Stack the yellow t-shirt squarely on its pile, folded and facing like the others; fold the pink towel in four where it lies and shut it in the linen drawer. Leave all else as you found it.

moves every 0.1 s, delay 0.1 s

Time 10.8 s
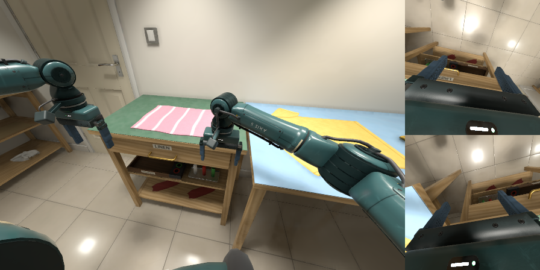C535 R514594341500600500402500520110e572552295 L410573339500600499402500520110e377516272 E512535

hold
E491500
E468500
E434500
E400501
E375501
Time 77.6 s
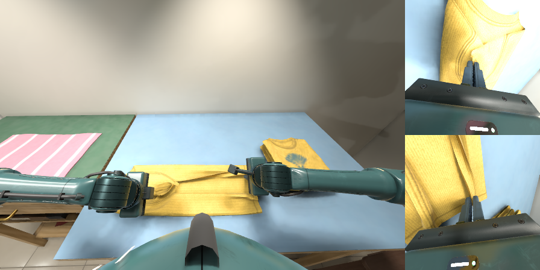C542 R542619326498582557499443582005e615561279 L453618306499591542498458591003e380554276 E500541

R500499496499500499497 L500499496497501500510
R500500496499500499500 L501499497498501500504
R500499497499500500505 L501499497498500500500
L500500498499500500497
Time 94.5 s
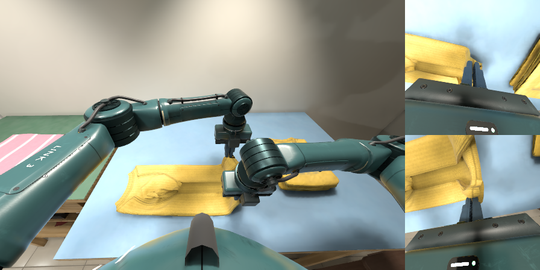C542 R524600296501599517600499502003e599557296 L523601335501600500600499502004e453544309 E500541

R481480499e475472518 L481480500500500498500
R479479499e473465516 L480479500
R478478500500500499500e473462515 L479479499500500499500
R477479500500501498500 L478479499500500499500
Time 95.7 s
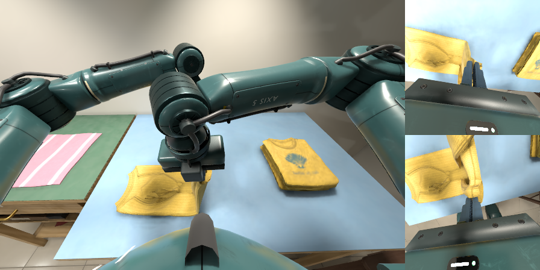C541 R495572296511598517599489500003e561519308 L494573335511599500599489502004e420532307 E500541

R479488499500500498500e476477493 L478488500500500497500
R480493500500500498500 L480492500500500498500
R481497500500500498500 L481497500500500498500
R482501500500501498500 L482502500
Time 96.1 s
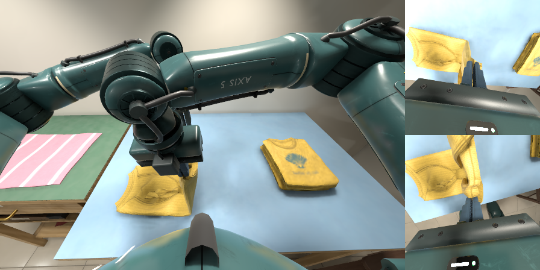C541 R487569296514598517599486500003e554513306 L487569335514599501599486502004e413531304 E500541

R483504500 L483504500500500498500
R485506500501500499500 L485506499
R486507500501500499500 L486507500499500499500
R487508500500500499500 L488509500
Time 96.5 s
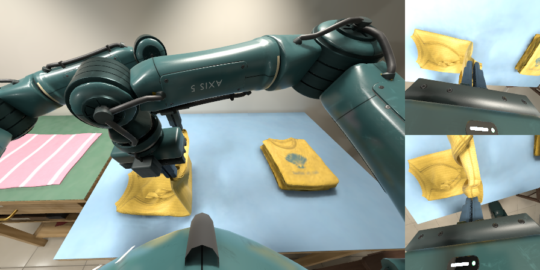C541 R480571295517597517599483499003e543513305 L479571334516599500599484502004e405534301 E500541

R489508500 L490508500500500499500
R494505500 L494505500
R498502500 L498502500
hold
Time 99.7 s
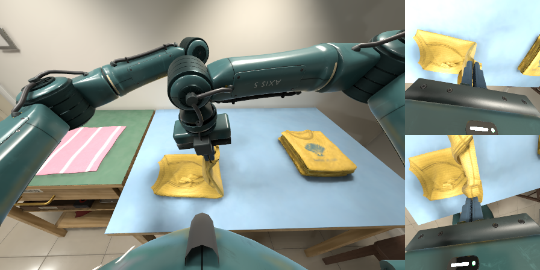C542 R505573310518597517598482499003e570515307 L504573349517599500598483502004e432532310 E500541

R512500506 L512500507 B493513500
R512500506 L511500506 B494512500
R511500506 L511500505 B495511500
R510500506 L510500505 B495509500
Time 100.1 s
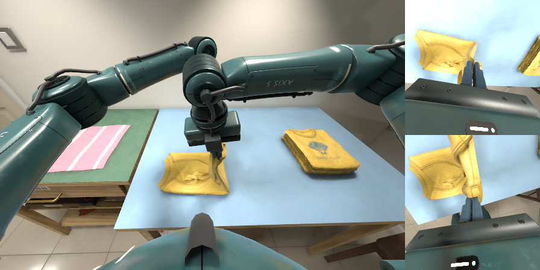C541 R510573313518597517598482499003e575516306 L509573352517599500598483502004e438532310 E500541

R508500505 L508500505 B495508500
R507500503 L507499504 B496507500
R506500503 L507500503 B497507500
R505500503 L505500503 B497505500
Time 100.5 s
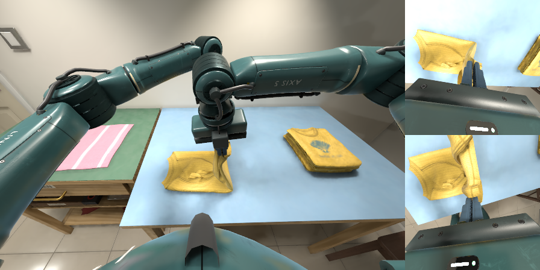C541 R513573315518597517598482499003e579517304 L513573353517599500598483502004e443532310 E500541

R504500502 L503500502 B498504500
L503500501
hold
hold
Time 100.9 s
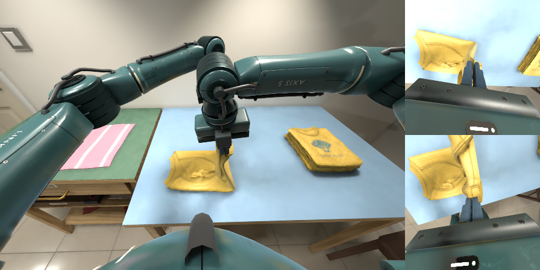C541 R514573315518597517598482499003e580517304 L514573354517599500598483502004e445532310 E500541

hold
hold
R500500500
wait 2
R494505500 L494505500
R487509500500500499500 L487509500500500499500
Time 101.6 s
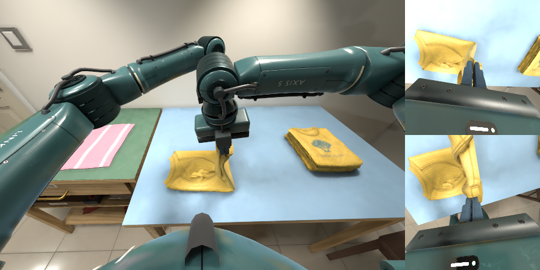C542 R514573315518597517598482499003e580517304 L514573354517599500598483502004e445532310 E500541

R483513500500500498500 L483513500500500498500
R482513500 L481513500500500498500
R481514499500501499500 L481514500500500498500
R480515499500501498500 L480515500500500498500
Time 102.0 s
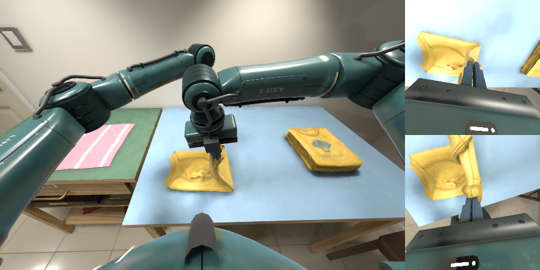C542 R507578315520597517598480499003e570519307 L506579354519598501598481502004e434537310 E500541

R479517500 L479516500500500498500
R478517500501500498500 L478517500500500498500
R479517500 L478517500500501498500
R478517499500501498500 L477518499500501498500
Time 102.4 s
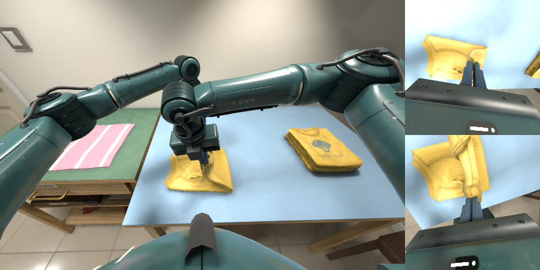C542 R498585315523596517597477498003e559523309 L498585354522597501597478502004e425542308 E500541

R478518500 L478518500500500498500e477509493
R478518500500500498500 L479518500500500498500e479508493
R479518500500500498500 L479518500500500498500
R479517500 L479518500499500498500
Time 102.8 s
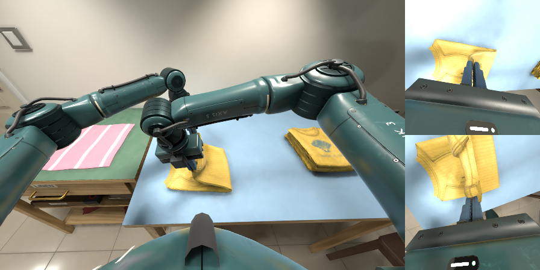C542 R489592315526595517597474497003e548527309 L489593354525597501597475501004e416546305 E500541

R480518500501500498500 L479518500500500497500
R480517499501500498500 L480517500
R481517499500501498500 L481517500500500498500
R482516500 L482516500500500498500
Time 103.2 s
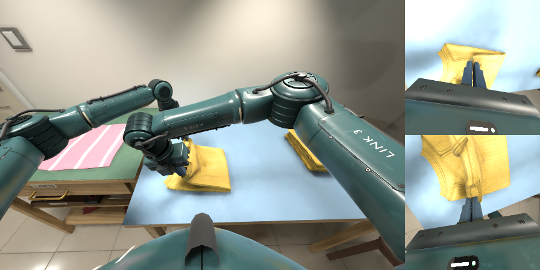C542 R482599315528594517596472497003e540530308 L481599354528596501596472502004e410549302 E500541

R483515500500500499500 L483516500500500498500
R483515499500500498500 L483515500500500498500
R484514500 L485514500
R486514500500500499500 L486513500500500499500
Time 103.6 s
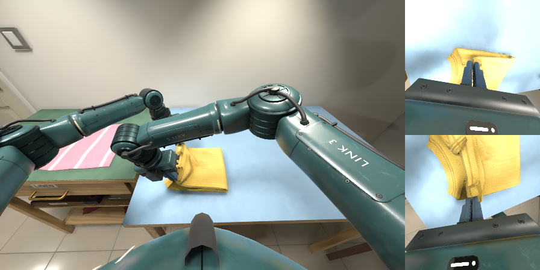C542 R475605314531594517595469496003e531535306 L474606353531595500595469502004e405553299 E500541

R487513500500500499500 L487513500500500499500
R488512499500500499500 L488512500500500498500
R489510500501500499500e487515494 L489510500
R491509500501500499500e492520495 L491509500500500499500
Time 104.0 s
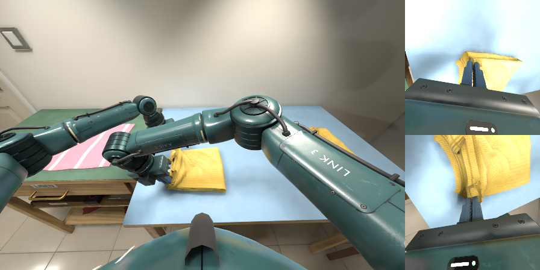C542 R469611314533593517594467496003e523541303 L468612353534594500594466501004e401557296 E500541

R495506500e495515497 L494505500
Re498506499 L498502500
R500500500500500500500
hold
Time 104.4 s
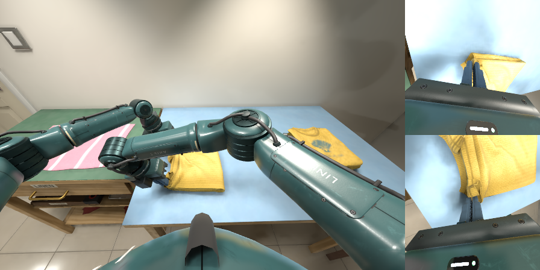C542 R467614314534593517594466496003e521545302 L466614353534594500594466501004e400557295 E500541

R500500500
hold
R500499500500500500504
hold
R500500500500500500506 L500500500500500500505
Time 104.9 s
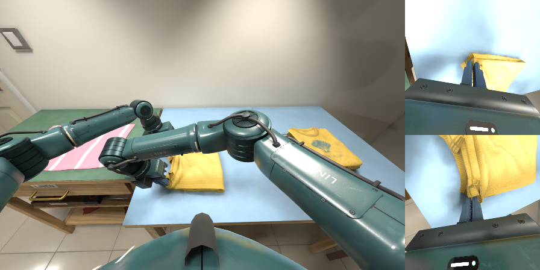C542 R467614314534593517594467496004e521546302 L466615353534594500594466502004e400557295 E500541

hold
R499501500500500501506 L500500500500500501509
L499501500
R499501500500500501504 L499501500500500501504
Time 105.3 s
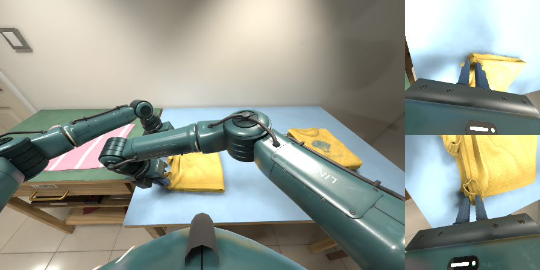C542 R466614314533593517594467496015e521546302 L466615353534594500594466502016e400557295 E500541

R496501500500500504500 L496502500500499503500
R493502500500499507500 L493502500500499506500
R488503500500499509500 L488503499500500509500
R483503500499498510504 L483503500500500511503
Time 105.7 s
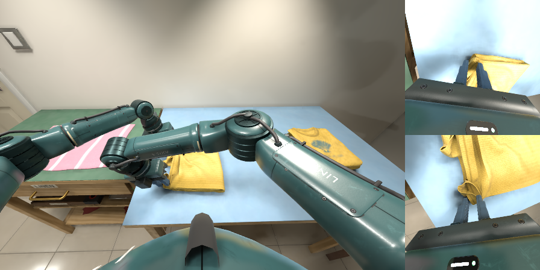C542 R464615314527595517596474497019e523546303 L464615353528596501596472502020e400556295 E500541

R480502500499498510500 L481502500500500511500
R480501500500498511500 L480501500500500511500
R481500500500498511500 L481500499500500511500
R483500500500498510500 L483499499499500510500e501492503
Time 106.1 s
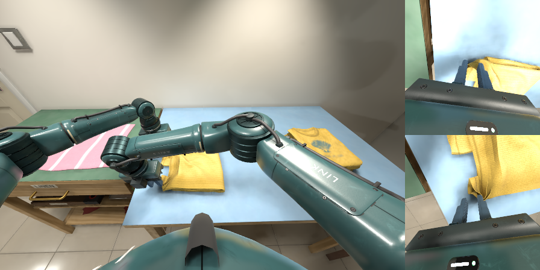C542 R456615314512598517599488499023e524547303 L456616353512599501599488502023e400554296 E500541

R488499500500499508500 L488499500499500509500e502492503
R493497500500499507504 L493497500500500507504e503492504
R498492500 L498493500e502493503
R501487500 L500487500500500501503e500494501
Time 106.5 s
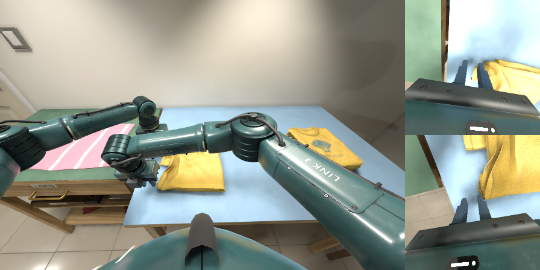C542 R452614314500599517600500501027e526547304 L451615353501600500600499502027e401550297 E500541

R502482500 L502482499
R504480500500500500503 L504479500
R505480500 L505479500
R506482500 L506482500
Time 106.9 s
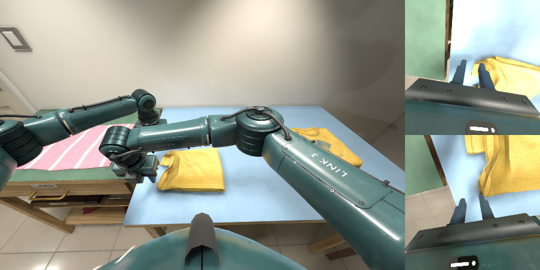C542 R453608314500599517600500502030e528544305 L452608353500600500600500502028e401548298 E500541

R504489500 L503489500
hold
R500500500 L500500500
hold
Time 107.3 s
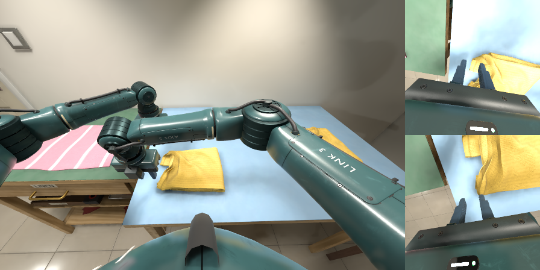C542 R454603314500599517600500502030e529542306 L453603353500600500600500502028e402546298 E500541

R502500500 L501500500
R511499500 L505499500
R520498500 L508498499500500500497
R526498500 L511498498
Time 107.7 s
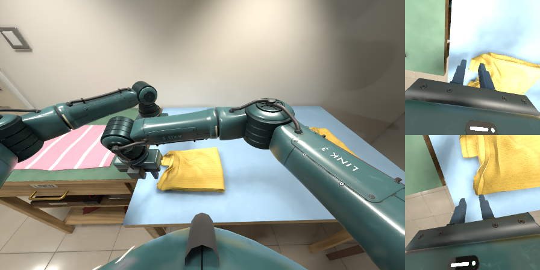C542 R458602314500599517600500501030e534541307 L455603353501600500600499502027e403546299 E500541

R528498499 L512498498500500501497
R530498499 L512498498
R531498500 L513498497
R532498500 L514499496
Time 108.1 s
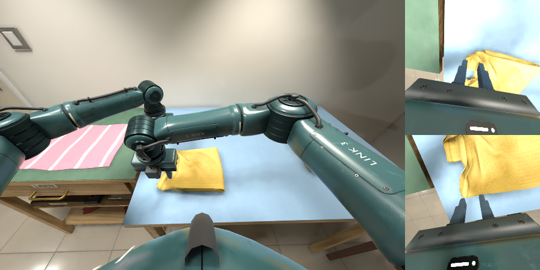C542 R471601314499599517600500502030e546540310 L460602352500600500600500502024e405546301 E500541

R533498500 L514500495500501500496
R534499500 L514500495
R534499500500500500503 L515500494
R535499500 L516501492
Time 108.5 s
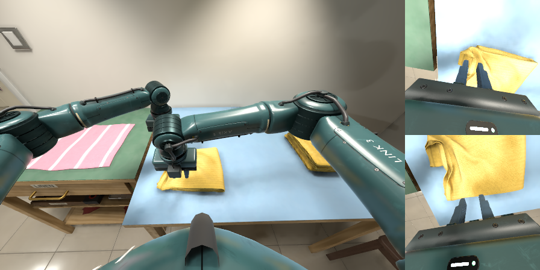C542 R483601314499599517600500502032e556540311 L466602350500600500600500501020e408546302 E500541

R535500500 L517503489500500500496
R538500500500500499500 L518505487e508500504
R541500501 L518506487
R543500501 L516507487
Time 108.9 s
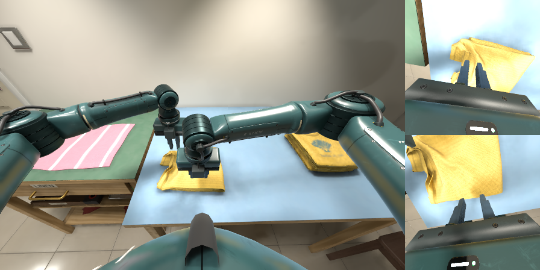C542 R501600314500598518600500502033e576539308 L474603345499600500600501501016e411546303 E500541

R540501501 L513509488
R534500500e534496487 L507512491
R525500500e524496490 L502514495500500500497
R514500500 L498517497
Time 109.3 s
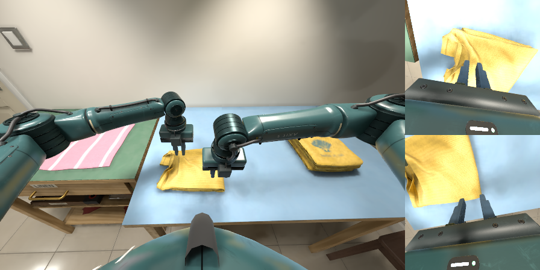C542 R515601314499598517600500502033e590538303 L477608341499600500600501501014e412549303 E500541

L495518498
R501501500 L491515499
L487508501
R501500500 L483505500
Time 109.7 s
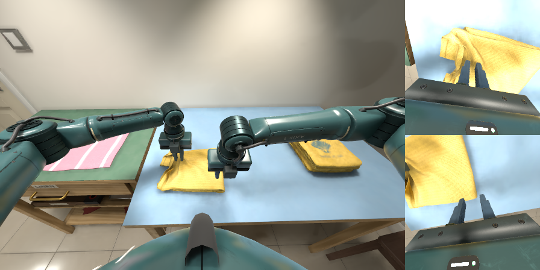C542 R517602314500599517600500502033e591539303 L475615341499600500600501501013e411552302 E500541

L479504499
L479504500
L481504500
L483505500
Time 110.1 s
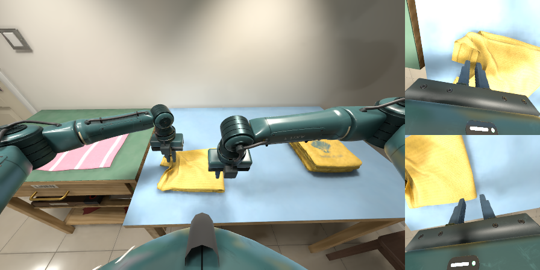C541 R517602314500599517600500502033e592539303 L466617340499600500600501501013e405553299 E500541

R500501500 L484505500
L484505500
L484504500
L483502500
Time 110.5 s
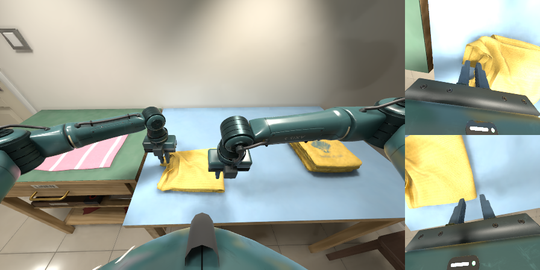C542 R517602314500599517600500502033e592539303 L460619340500600500600500501013e400553296 E500541

R500501500 L483500500
L484500499
R501501500 L486500499500500500505
L490498501
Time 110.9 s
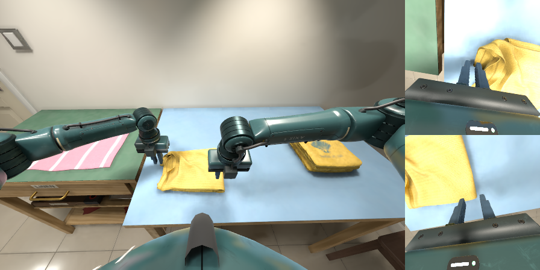C542 R517602314500599517600500502033e592539303 L453619340499600500600501501013e396553293 E500541

L494494502500499500508
R500501500 L497489503
L498485503500500500505
L498482504
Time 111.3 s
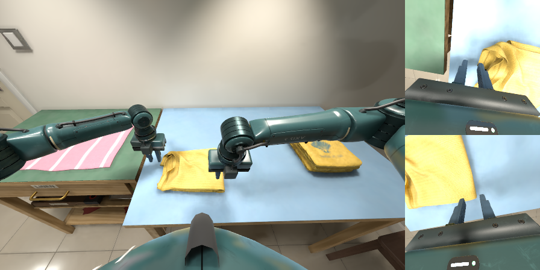C542 R517603314500599517600500502033e592539302 L450615341500600500600500502028e394551292 E500541

L499480504499500500504
R500501500 L499478505
L500481504
L500489503
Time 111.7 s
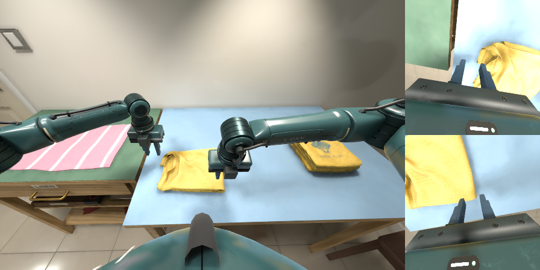C542 R517603314500599517600500502033e592539302 L450607343500600500600500502032e394549293 E500541

hold
hold
L502500500
L512498503
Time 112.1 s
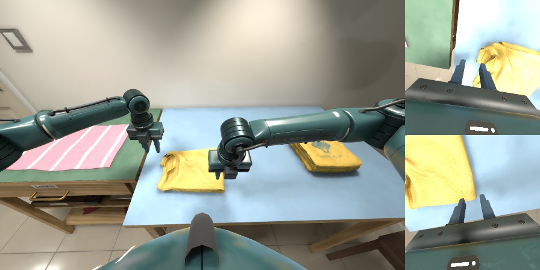C542 R517603314500599517600500502033e592539302 L450605343500600500600500502032e395548293 E500541

R500500501 L523497506500500500503
L531496508e522496516
R499501501500500500503 L534496508501500500504
L536496509
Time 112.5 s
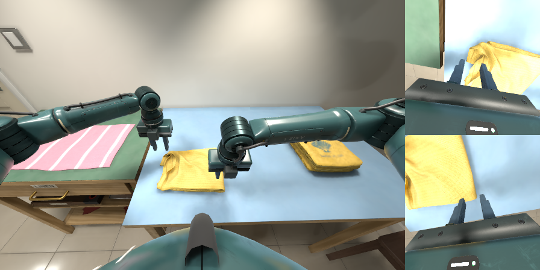C542 R517602315500599517600500502033e592539302 L460603346500600500600500502037e400546297 E500541

R499501500 L538497509
R500502500 L539498509
R500503501 L539498508500500500505
R499502501 L540499507
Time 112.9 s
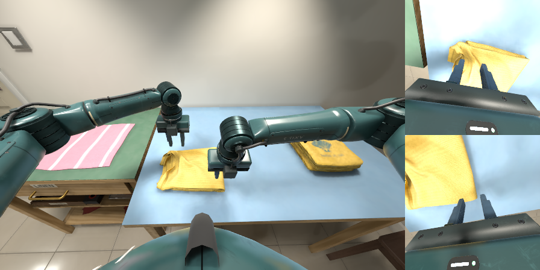C542 R517602315500598517600500502036e591539303 L476602349499600500600501502041e413546304 E500541

R499503500500500500503 L540500506
R499503500 L540500504e536497508
R500504500 L540501503
R499504500 L541503503
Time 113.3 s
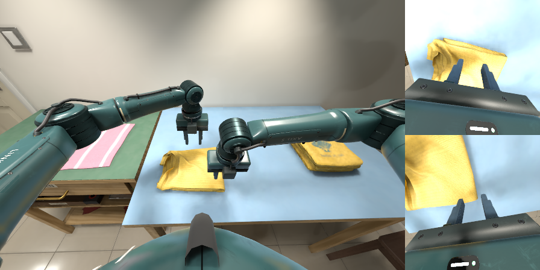C542 R516604315500598517600500502039e591540303 L492602352499600500600501502042e429546309 E500541

R499504500500500500503 L540505503
R499504501 L535506503
R499504501 L529507502
R499505500 L521507501
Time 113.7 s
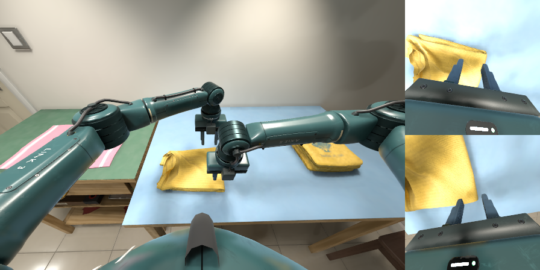C542 R516606315500598517600500502042e591541303 L508604353499600500600501502042e445546310 E500541

R499507500 L514507500
R499508500 L508509500
R500508500 L505510501
R500507500 L503510501
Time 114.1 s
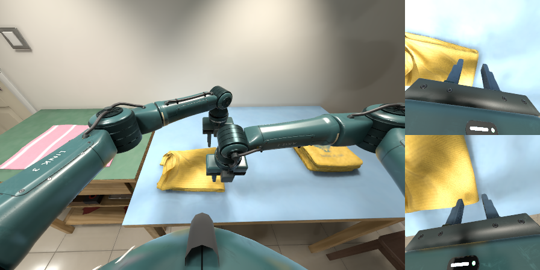C542 R516609315500599517600500502042e590542303 L513608353499600500600501502042e452548309 E500541

R500506500 L502509500
R499504500 L501506500
hold
hold
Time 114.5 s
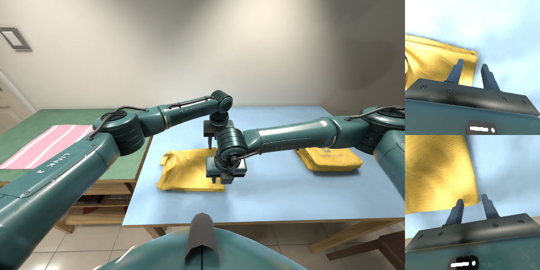C542 R515611315500598517600500502042e590544303 L514611353499600500600501502042e454550309 E500541

hold
R500503500e501499500 L499503499
R500506499 L498507499500500499500
R499509499 L497510500
R499510499500500501500 L497510500
